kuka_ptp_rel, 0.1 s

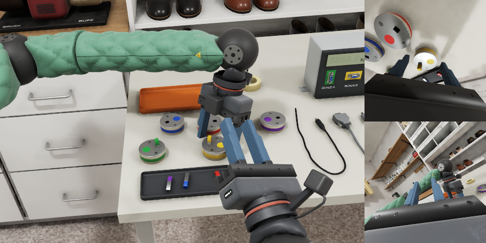R joints 81 -1 -86 90 -139 -24 -112, 589 490 221, -26 89 37, 83 41 -39, 30. L joints -47 88 52 102 -77 104 -122, 557 693 32, -20 -20 -96, 71 -71 0, 78. Torso joints 437. Camera 552 14 585, -8 80 -59, 100 6 -5

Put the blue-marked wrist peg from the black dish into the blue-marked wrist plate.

L: PTP_REL {A1 1.29, A2 0.00, A3 0.65, A4 0.29, A5 0.08, A6 1.09, A7 2.50}
